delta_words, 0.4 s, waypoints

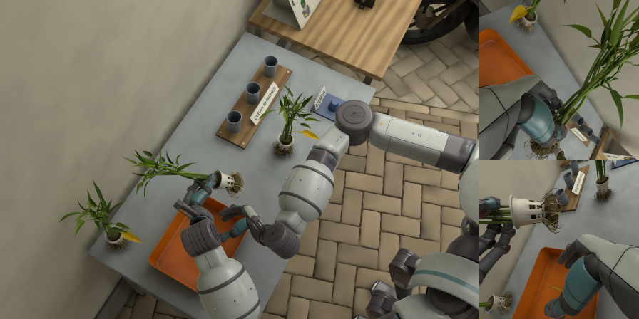R -36 1451 472, -85 52 -9, 19 46 87, 87, tips 21 4 153, 30 112 154, 5 112 155. L -78 1309 570, 39 18 90, 56 -83 -7, 20, tips 21 -37 152, 34 -78 154, 9 -77 154. Base. Camera 1598, 1 90 44, 100 -2 0

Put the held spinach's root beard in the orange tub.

R right 52 up 28 away 34 tipnear 2 ccw 1 tipleft 6 open 1t500500500i500500500m500500500 L right 35 down 4 away 28 tipnear 3 cw 1 tipright 18 close 14t505472490i497518493m499514494 B500500500
